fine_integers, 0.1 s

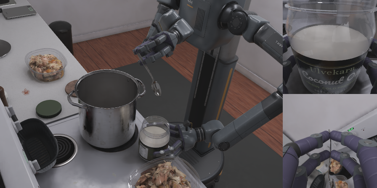R 632 233 438, 96 27 0, 22 -77 -60, 0, tips 22 -7 175, 22 9 175, -22 8 175, -22 -8 175. L 603 321 55, 87 -46 -16, -47 -88 1, 138, tips 22 79 176, 22 -78 176, -22 -78 176, -22 78 176. Camera 1227 972 1006, -50 -61 -61, -80 59 6
63208,23309,43818,-18336,3452,-16665,0,2198,-707,17523,2211,867,17534,-2211,802,17521,-2211,-835,17533,60350,32060,5492,21207,-5205,17935,13814,2226,7891,17571,2211,-7843,17610,-2211,-7842,17611,-2211,7838,17607

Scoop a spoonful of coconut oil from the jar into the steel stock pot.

63153,23310,43846,-18324,3456,-16665,0,2200,963,16648,2211,-1285,16409,-2211,-1291,16419,-2211,1079,16621,60593,31951,5379,21260,-5195,17904,13822,2227,7883,17575,2211,-7830,17604,-2211,-7829,17604,-2211,7875,17599
